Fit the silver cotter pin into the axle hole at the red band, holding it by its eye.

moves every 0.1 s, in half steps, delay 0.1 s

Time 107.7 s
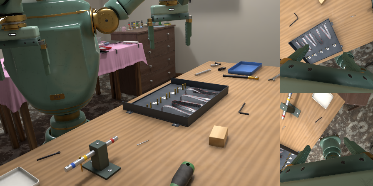C520 R420544414500600500401500483110e348488425 L526536454500600499402500482110e530471526

hold
L501500503
L503500502499500502500
R499498502 L508502506498498503500
L515506510497496505500
L520510513496494507500
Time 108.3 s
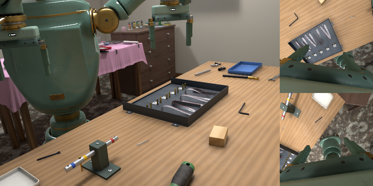C520 R420544414500600500401500483110e348488425 L526536454499600499402499482110e531472527

L523516516494494508500
L524522514493496510500
L521528512494496513500e520548528
L517536511493498514500e522560524
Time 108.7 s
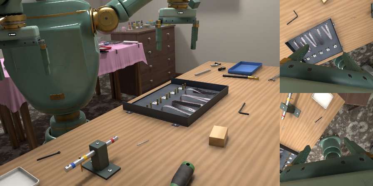C520 R420544414500600500401500483110e348488425 L531540457492600494403491478110e534479533

L510544507492500516500e522566522
L501548498493504517500e522570510
L492552490493508517500e521572497
L481556482493512517500e518572491
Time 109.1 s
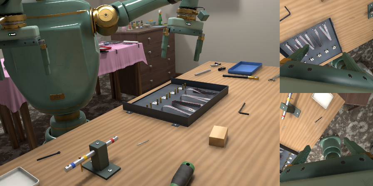C520 R420544414500600500401500483110e348488425 L534550458480597488405477479110e539494537

L468554472494516516500e517574478
L460550463494520513500e516568458
L452546456494526508500e511556447
L446538452494530506500e508548438
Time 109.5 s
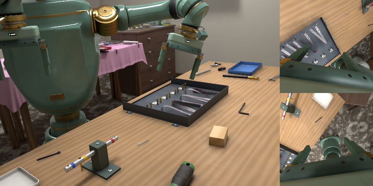C520 R420544414500600500401500483110e348488425 L529561453468594487406466490110e543510532

L444530448496532502500e505542431
L444520448495532497500e501520423
L448512448494534491500e497500426
L455504453496534488500e493492428
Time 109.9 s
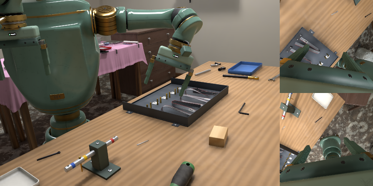C520 R420544414500600500401500483110e348488425 L515570440462592493408464517110e544518516

L464500457496532485500e489482430
L472494462496530481500e488472439
L482488466496526478500e484466441
L490484469497522479500e483460450
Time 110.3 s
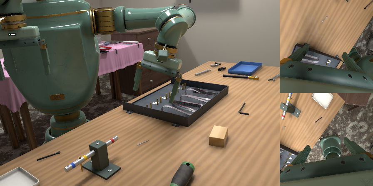C520 R420544414500600500401500483110e348488425 L507570430473596499412475541110e542514500

L496482473497520479500e484458460
L503482478497518479500e485466468
L508482481498514482500e487468477
L509484487497510483500e488468482
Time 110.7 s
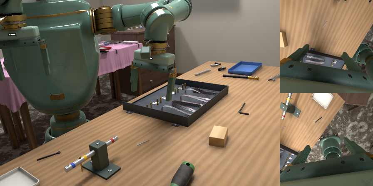C520 R420544414500600500401500483110e348488425 L506566423489599501417490555110e538506491

L507486490497508486500e490476486
L504488493499506490500e492482490
hold
hold
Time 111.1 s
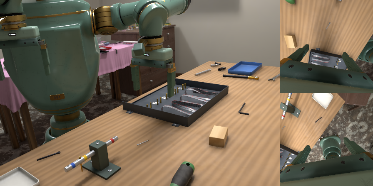C520 R420544414500600500401500483110e348488425 L508563421499600500420500560110e536500488

hold
hold
L494506494500504500487
L491516484500510500460
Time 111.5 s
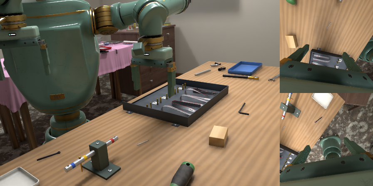C520 R420544414500600500401500483110e348488425 L508563421500600500420500560110e536500488

L483532472500520500460
L475548462500528500462
L473562458498530499500
L476572460498528499488
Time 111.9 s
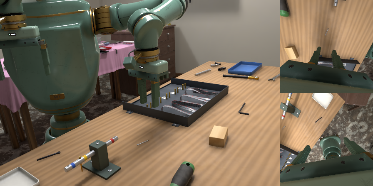C520 R420544414500600500401500483110e348488425 L504572413500600501432499573036e533503480

L481574468497524501500
L486568478497518501500
L492550487499510502500
L496530495499504502500
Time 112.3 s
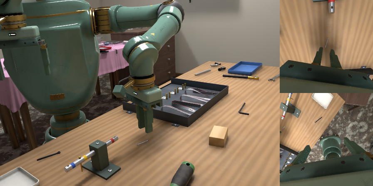C520 R420544414500600500401500483110e348488425 L500588407500600501444499583025e528512471

L498514499498502499500
hold
hold
hold
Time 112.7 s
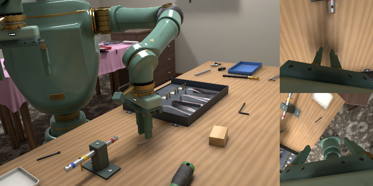C520 R420544414500600500401500483110e348488425 L500591406500600500446500584025e527514470

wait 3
L501498503
hold
hold
L500498500
hold
L497500501
L494502498
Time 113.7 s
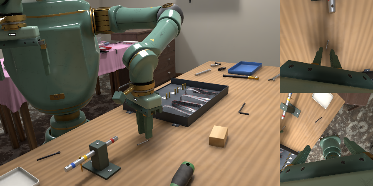C520 R420544414500600500401500483110e348488425 L500591407500600500446500584025e527514470

L492506497
L491506496500498500500
L493506496
L493506496
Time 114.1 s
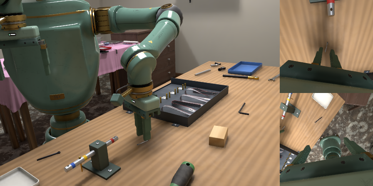C520 R420544414500600500401500483110e348488425 L499592406500600500445500584025e526515469

L492504497
L491504496500498500500
L492506494
L495508497e494498494
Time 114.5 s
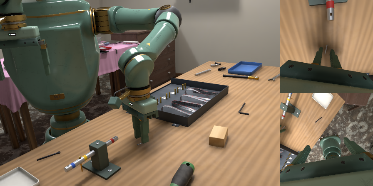C520 R420544414500600500401500483110e348488425 L497593405500600500445500583025e525515468

L495508497
L495506497
L495508497
L495508497
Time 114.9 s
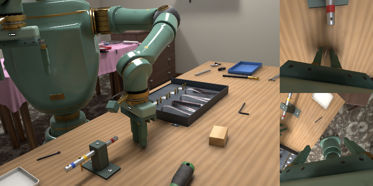C520 R420544414500600500401500483110e348488425 L496595404500600500444500583025e524516466

L495508497
L500498500
hold
L499500502
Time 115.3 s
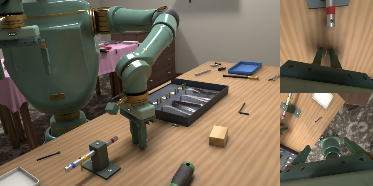C520 R420544414500600500401500483110e348488425 L495596403500600500444500583025e523516465

hold
hold
hold
L501500503500500500494
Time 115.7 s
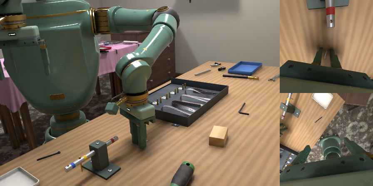C520 R420544414500600500401500483110e348488425 L495596403500600500444500583025e523516465

L501500503500500500476
hold
L499500502
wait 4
L497490505
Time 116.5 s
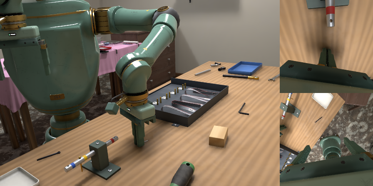C520 R420544414500600500401500483110e348488425 L495596403500600500444500583004e523516466

L493478510
L484464523
L472458541500502500500
L463470559500504500500
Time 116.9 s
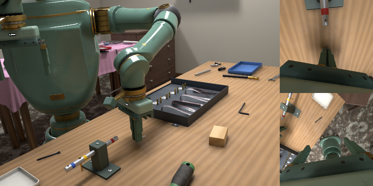C520 R420544414500600500401500483110e348488425 L493592406500600500444500583004e525514467

L454490568500506500500
L456512565
L464526553502504501500
L477530535
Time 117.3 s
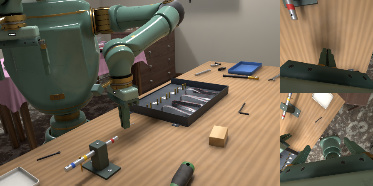C520 R420544414500600500401500483110e348488425 L484589419501600499447501585004e528511472

L488524518
L496512507
hold
hold
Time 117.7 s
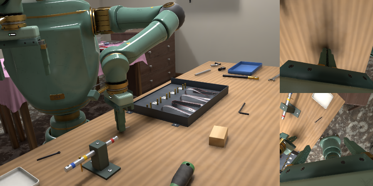C520 R420544414500600500401500483110e348488425 L481594424500600500448500585004e529513472

hold
L499502502
L499506502
L500508500
L500510500
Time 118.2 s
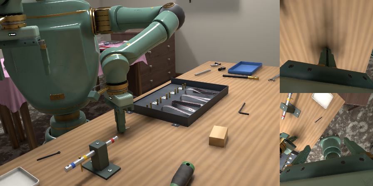C520 R420544414500600500401500483110e348488425 L481595424500600500448500585004e529514472

L499510502
L499498502
hold
L500500500
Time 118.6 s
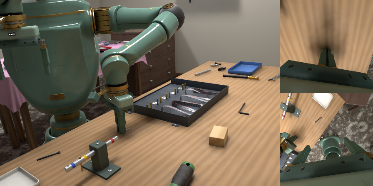C520 R420544414500600500401500483110e348488425 L481596424500600500448500585004e528514472

hold
hold
hold
L499498502500500500520
hold
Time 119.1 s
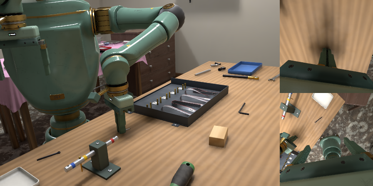C520 R420544414500600500401500483110e348488425 L481596424500600500448500585004e529514472

hold
L500500500
L500498500
L499492502507500490500
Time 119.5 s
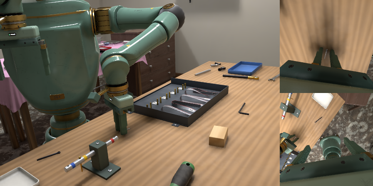C520 R420544414500600500401500483110e348488425 L481596424500600500448500585024e529514472

L501488503512500479500
L500486500514500476500
L500488500515500474500
L502490501515500474500
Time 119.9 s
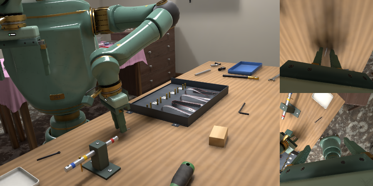C520 R420544414500600500401500483110e348488425 L481594424514599509448500585024e523511466

L500492500515500474500
L499494502515500474500
L499496502515500474500
L499498502514502476500
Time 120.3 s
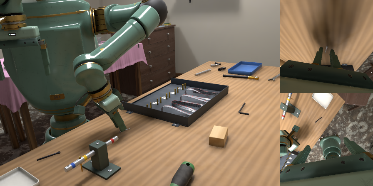C520 R420544414500600500401500483110e348488425 L481593424533592520448500585024e512508456

L499498502514502476500
L501498503515500474500
L502498501515500474500e446512473
L500500500514500476500e452524478
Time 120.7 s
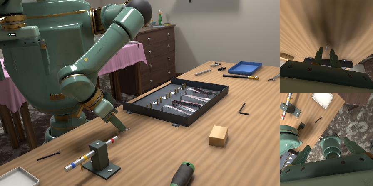C520 R420544414500600500401500483110e348488425 L481592424550581530448500586024e500507449

L499500502515500478500e457526481
L499500502509500487500
hold
hold
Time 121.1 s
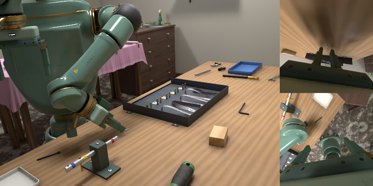C520 R420544414500600500401500483110e348488425 L481592424560571537448500585024e491511445

hold
hold
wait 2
L499500502501500498500e503510502
L499502502e506516502
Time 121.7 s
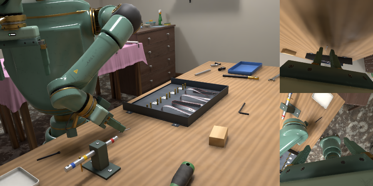C520 R420544414500600500401500483110e348488425 L481592424560571536448500586024e491511445

L502504501e506514502
L503506502e506512502
L502508501
L502510501
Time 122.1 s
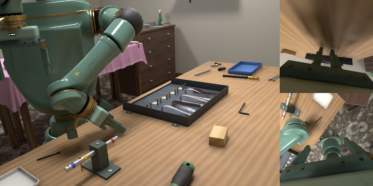C520 R420544414500600500401500483110e348488425 L481593424560571537448500585024e492514445

L503510499
L500500500
hold
hold
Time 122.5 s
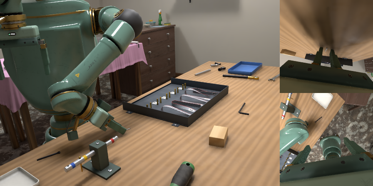C520 R420544414500600500401500483110e348488425 L481594424561570537448500585024e492515445

hold
hold
hold
L499500502500500500495
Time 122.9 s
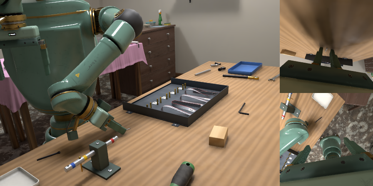C520 R420544414500600500401500483110e348488425 L481594424561570537448500585024e492515445

hold
L499502502500500500495
hold
hold
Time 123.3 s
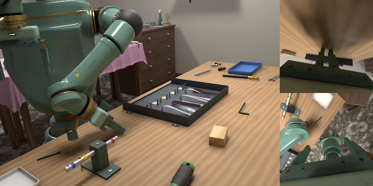C520 R420544414500600500401500483110e348488425 L481594424561570537448500585014e492515445

L501502503500500500495
hold
L501500503499500502497
hold
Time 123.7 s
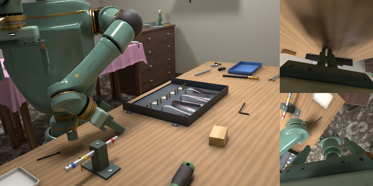C520 R420544414500600500401500483110e348488425 L481594424561570537448501586004e492515445

L500500500500500500497
hold
hold
hold
L500490500499498502500
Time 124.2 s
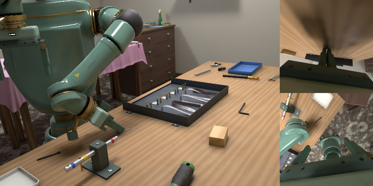C520 R420544414500600500401500483110e348488425 L481594424561570537448501585004e492515445

L500476500498496503500
L501454496496490507500
L498436492495484511500
L499424487490476515500
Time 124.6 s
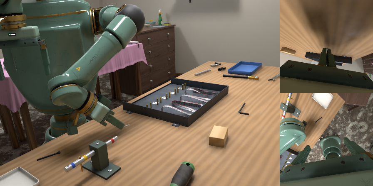C520 R420544414500600500401500483110e348488425 L481589424558573537445501584004e494511446

L500422483484468520500
L500428478479460524500
L500438476473456525500
L498452474470454523500
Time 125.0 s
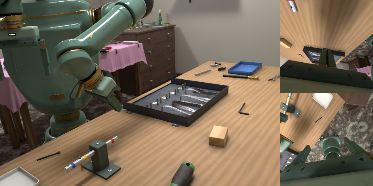C520 R420544414500600500401500483110e348488425 L481573420536585539427500568004e503499452

L498462474468452519500
L498472474466454518500
L496480473464454517500
L496486473463452512500
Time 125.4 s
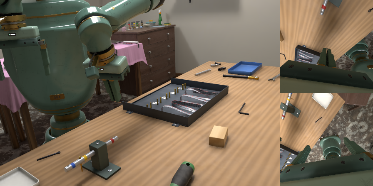C520 R420544414500600500401500483110e348488425 L481564414510597524407501538004e513494460

L496490473461454508500
L496494473461454505500
L496496473461454500500
L496500473461454498500
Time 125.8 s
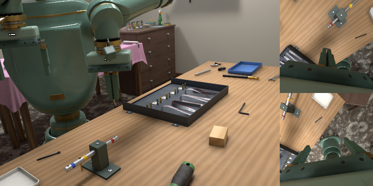C520 R420544414500600500401500483110e348488425 L480562407500600496400500502004e521493468

L496500473461454493500
L497502472463454490500
L497504469463454487500
L498506470465452484500
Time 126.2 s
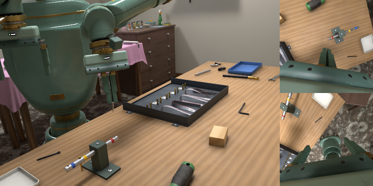C520 R420544414500600500401500483110e348488425 L480562401512594469406501466004e521490469

L500508471467454480500
L499510473468458479500e440496453
L500514476474460478500e441518448
Re501502498 L501520481480466479500e443524452
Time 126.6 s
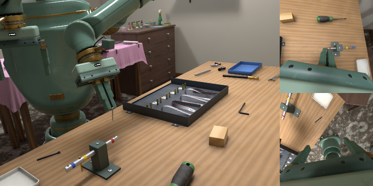C520 R420544414500600500401500483110e349488425 L480564394537581455423500436004e510488460

L501524484486476486500
L499520490491486492500
L500514500e491520489
L501508503
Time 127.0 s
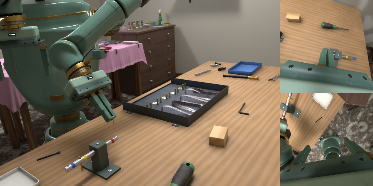C520 R420544413500600500401500483110e348488425 L480569390554571455437500423004e500492452

L502502501500500500500
hold
hold
L499500502
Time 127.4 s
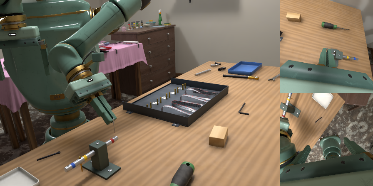C520 R420544414500600500401500483110e348487425 L480570390555571455437500422004e500494452

L499502502
L497504501
L497506501
L497506501
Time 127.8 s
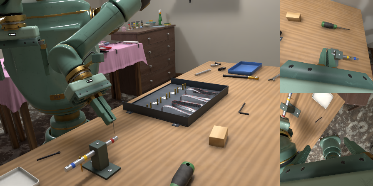C520 R420544414500600500401500483110e348487425 L479570390555571455437500422004e500494451

L499504502
hold
hold
hold
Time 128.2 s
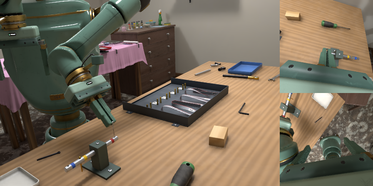C520 R420544414500600500401500483110e348487425 L479572390555571455437500422004e500495451

L499500502
L500502500
L500504500
L500504500
L499504502
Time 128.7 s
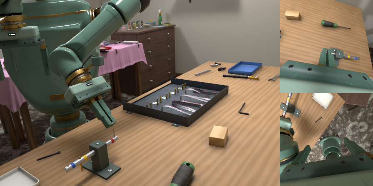C520 R420544414500600500401500483110e348487425 L479573390555571455437500422004e499496451

Le506514499
L499504502
L502508501e504518498
L502510501e504518498
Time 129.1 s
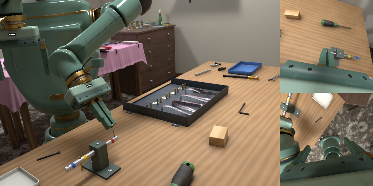C520 R420544414500600500401500483110e348487425 L479574390555571455437500422004e500498451

L500510500e504518498
L500510500e499512497
L500510500
L499510502
